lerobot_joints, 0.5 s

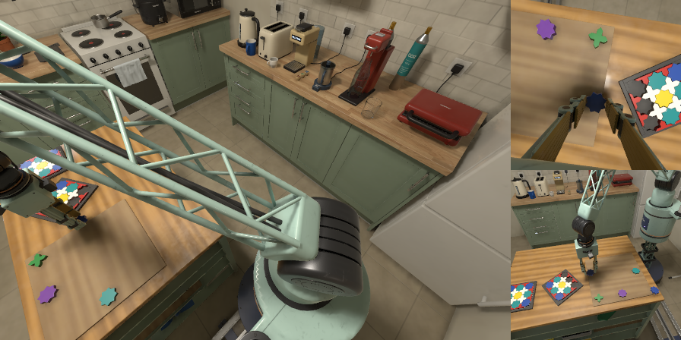R joints -33 53 93 1 35 -59, 728 467 78, -2 0 -100, 100 3 -2, 51. Torso joints 262. Base. Camera 33 161 821, 43 -40 -81, -68 -73 0
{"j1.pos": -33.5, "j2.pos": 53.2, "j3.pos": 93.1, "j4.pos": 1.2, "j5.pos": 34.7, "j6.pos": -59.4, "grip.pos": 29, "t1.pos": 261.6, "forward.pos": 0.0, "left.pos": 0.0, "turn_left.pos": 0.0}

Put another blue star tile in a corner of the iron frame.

{"j1.pos": -27.8, "j2.pos": 58.3, "j3.pos": 79.2, "j4.pos": 0.6, "j5.pos": 42.2, "j6.pos": -71.3, "grip.pos": 23, "t1.pos": 261.6, "forward.pos": 0.0, "left.pos": 0.1, "turn_left.pos": 0.0}
